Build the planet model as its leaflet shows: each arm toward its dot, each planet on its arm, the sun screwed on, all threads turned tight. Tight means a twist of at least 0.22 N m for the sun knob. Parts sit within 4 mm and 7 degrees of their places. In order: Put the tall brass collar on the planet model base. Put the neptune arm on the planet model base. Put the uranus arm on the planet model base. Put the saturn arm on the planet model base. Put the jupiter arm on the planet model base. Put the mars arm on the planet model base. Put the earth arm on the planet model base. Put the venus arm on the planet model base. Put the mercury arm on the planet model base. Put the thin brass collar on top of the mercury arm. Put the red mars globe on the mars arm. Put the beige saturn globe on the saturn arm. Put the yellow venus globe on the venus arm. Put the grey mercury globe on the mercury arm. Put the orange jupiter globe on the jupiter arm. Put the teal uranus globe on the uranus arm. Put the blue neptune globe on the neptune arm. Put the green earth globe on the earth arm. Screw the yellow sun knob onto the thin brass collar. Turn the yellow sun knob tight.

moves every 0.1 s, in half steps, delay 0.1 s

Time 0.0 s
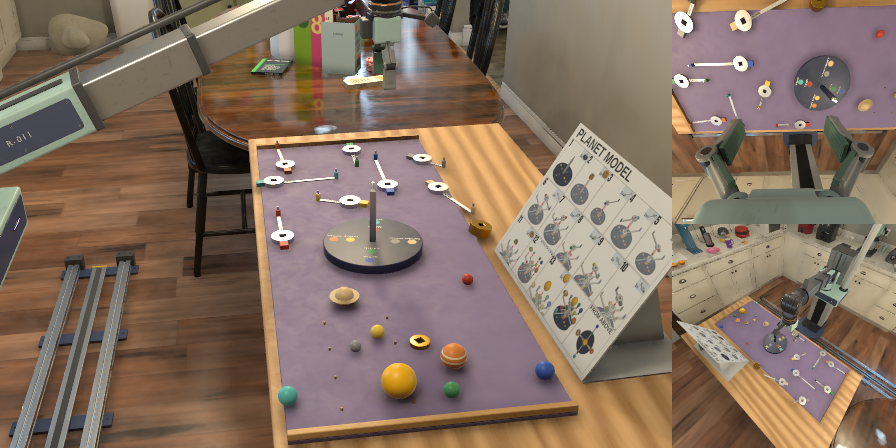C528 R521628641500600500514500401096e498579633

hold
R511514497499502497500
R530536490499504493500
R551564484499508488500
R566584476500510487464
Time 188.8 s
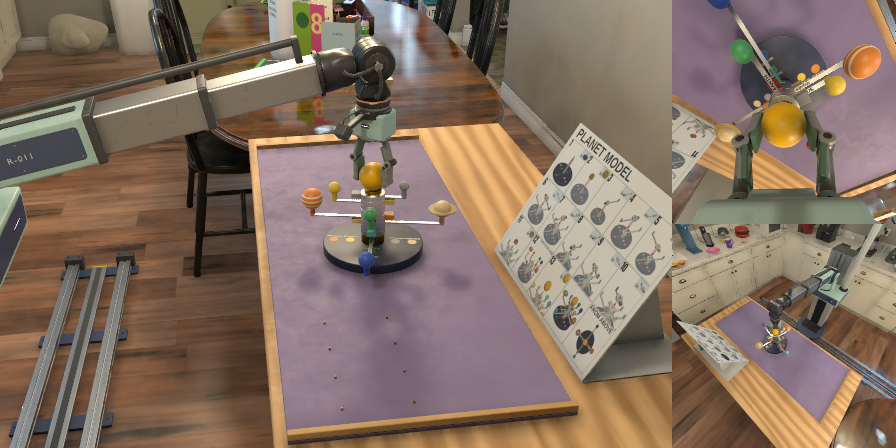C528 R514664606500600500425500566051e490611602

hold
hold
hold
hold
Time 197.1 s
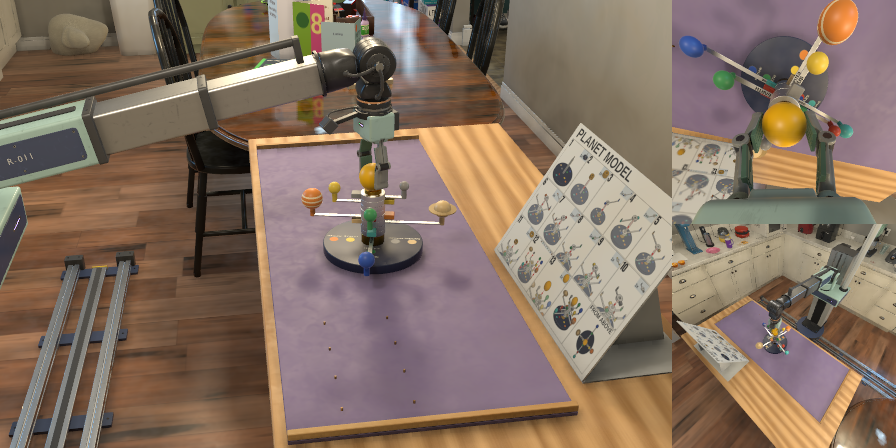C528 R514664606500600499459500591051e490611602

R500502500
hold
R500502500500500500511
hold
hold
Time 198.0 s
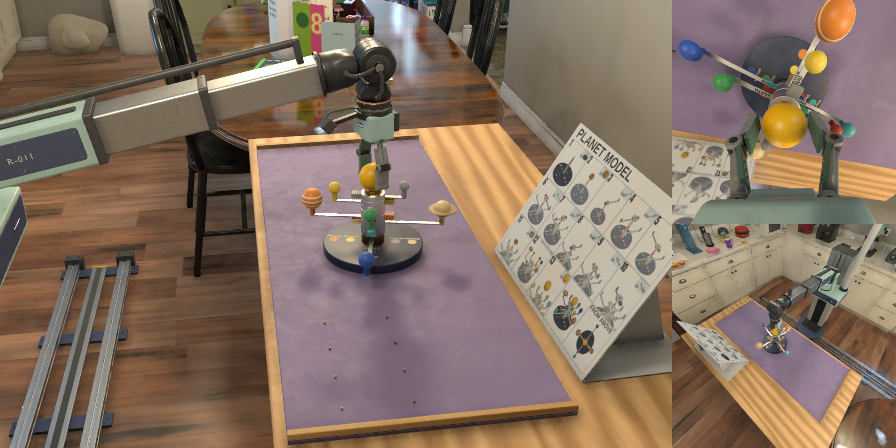C528 R514664606500600499459500591062e490612602

R500500500502378501500
R500500500500364500500
R500500500500360500500
R500500500500360500500
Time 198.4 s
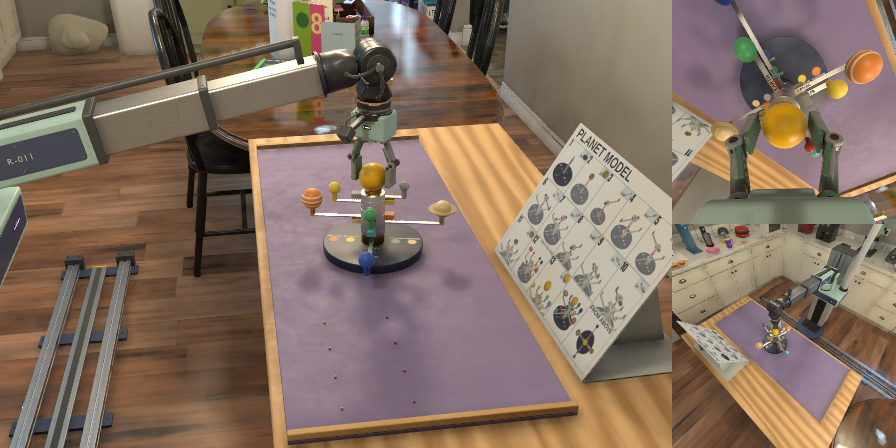C528 R514664606499600500411500545062e490612602

R500500500500360500500
R500500500500360500500
R500500500502358501500
R500500500502358501500
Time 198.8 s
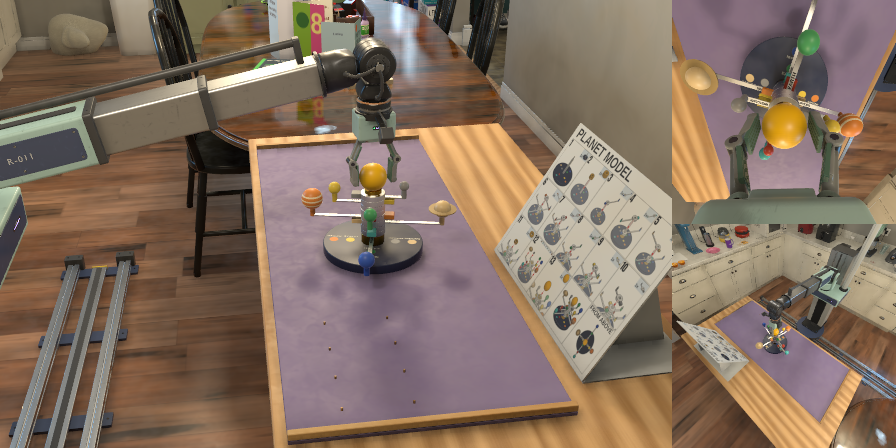C528 R514664606500600500406500466062e490612602

R500500500502360501500
R500500500500360500500
R500500500500360500500
R500500500500360500500
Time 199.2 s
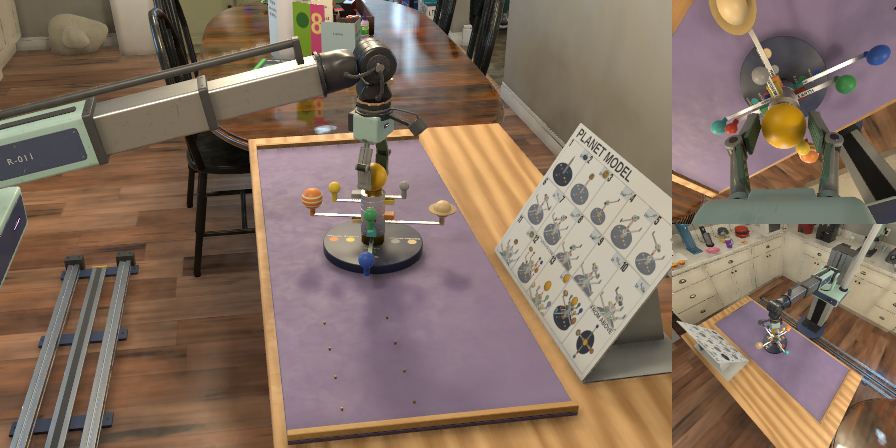C528 R514664606500600500460500408062e490612602

R500500500500360500500
R500500500500360500500
R500500500500358500500
R500500500500366500500
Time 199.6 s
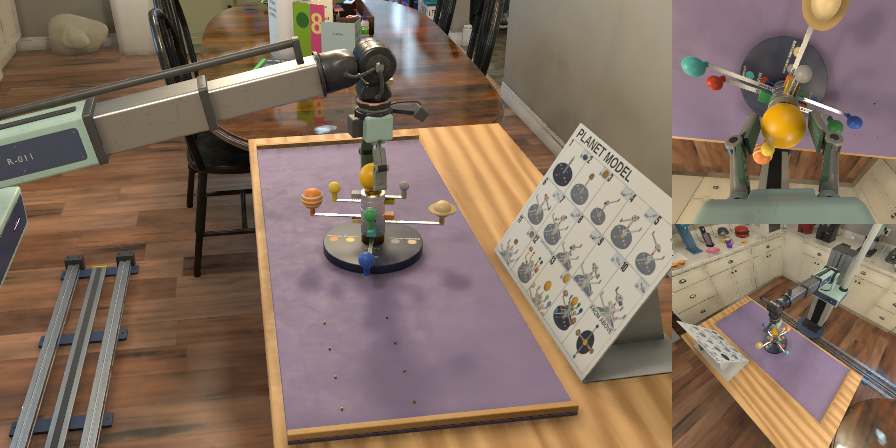C528 R514664606500600500539500408062e490612602

R500500500500404500500
R500500500500448500500
hold
R500500500500496500460
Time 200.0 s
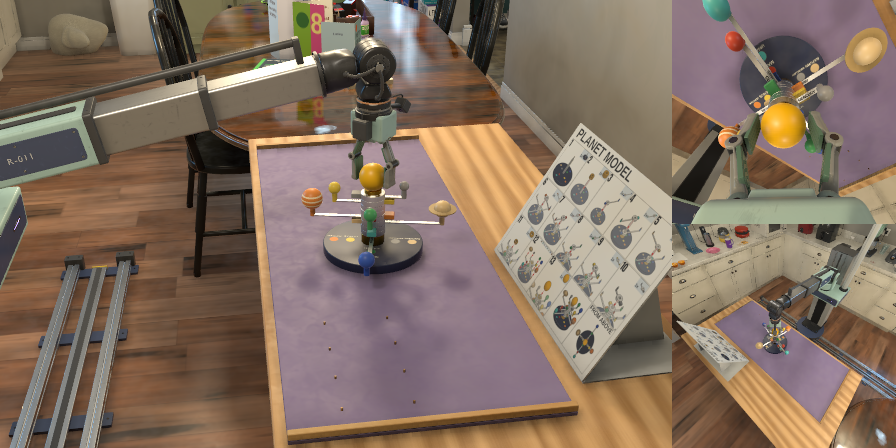C528 R514664606500600500580500440062e490612602

R500500500500500500460
R500500500500500500460
R500500500500500500460
R500500500500508500490
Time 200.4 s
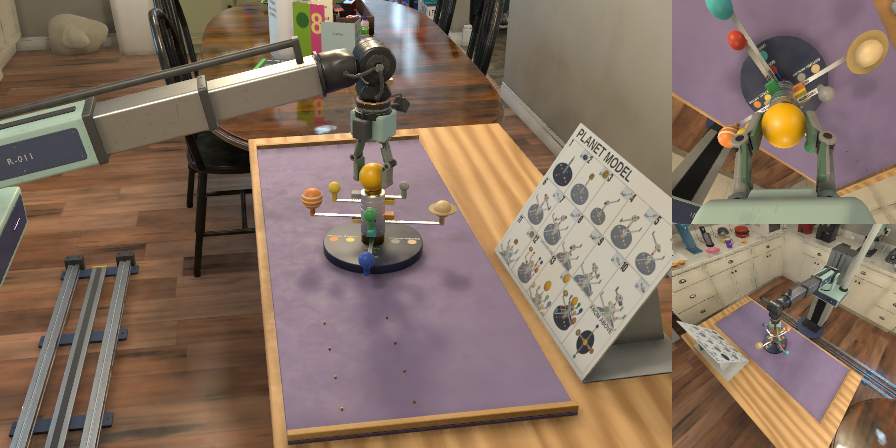C528 R514664606500600500581500441051e490612602

R500500500500546500490
R500500500500590500490
R501500498500624500500
R501500498500638500500
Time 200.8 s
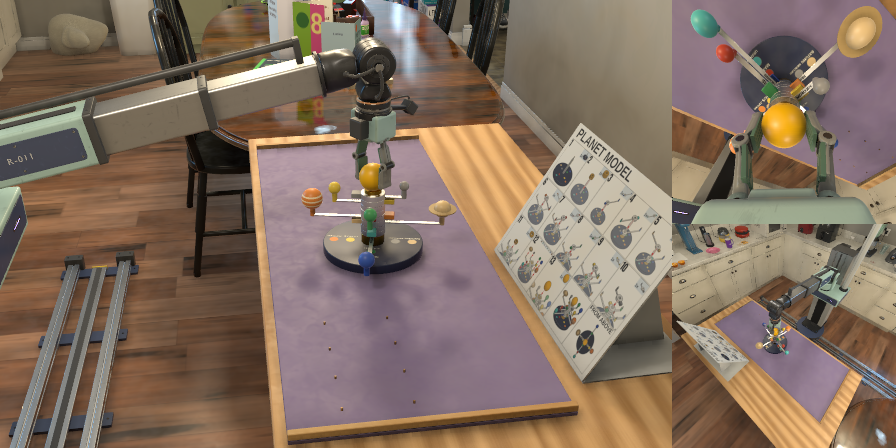C528 R514664606500600500559500419051e490612602

R501500498500642500500
R500500500500642500500
R500500500500642500500
R500500500498642499500
